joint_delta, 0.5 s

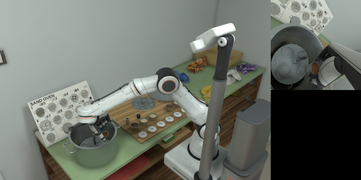R joints -55 32 86 -68 97 63, 486 374 147, -17 -28 -94, 86 -51 0, 28, tips 22 33 176, 22 100 178, 9 64 89, -14 61 79, -31 60 72. Torso joints 470. Base. Camera -504 925 1110, 67 -54 -51, -64 -77 -2

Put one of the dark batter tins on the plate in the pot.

R500543523520432571485t501508499i501492499m500500500r500500500l501500500 B500500500
